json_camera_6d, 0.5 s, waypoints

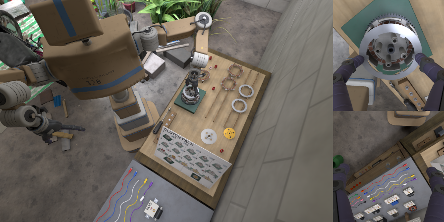R -445 108 719, 4 39 92, 93 -35 11, 126, tips 0 -74 146, 0 74 147. L 170 -146 1123, 4 39 92, 48 80 -36, 86, tips 0 53 146, 0 -49 147. Base. Camera 1961, -4 -39 -92
{"right": {"position": [-0.445, 0.108, 0.719], "rotation": [-0.363, -0.854, 0.372, 0.931, -0.349, 0.107], "gripper": 0.126, "thumb": [0.000, -0.074, 0.146], "index": [0.000, 0.074, 0.147]}, "left": {"position": [0.170, -0.146, 1.123], "rotation": [0.874, -0.459, 0.156, 0.483, 0.798, -0.360], "gripper": 0.086, "thumb": [0.000, 0.053, 0.146], "index": [0.000, -0.049, 0.147]}, "base": [0.000, 0.000, 0.000]}

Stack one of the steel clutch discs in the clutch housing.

{"right": {"position": [-0.445, 0.107, 0.719], "rotation": [-0.364, -0.854, 0.373, 0.931, -0.350, 0.106], "gripper": 0.126, "thumb": [0.000, -0.074, 0.146], "index": [0.000, 0.074, 0.147]}, "left": {"position": [0.171, -0.141, 1.133], "rotation": [0.874, -0.460, 0.155, 0.484, 0.799, -0.357], "gripper": 0.071, "thumb": [0.000, 0.039, 0.146], "index": [0.000, -0.028, 0.145]}, "base": [0.000, 0.000, 0.000]}
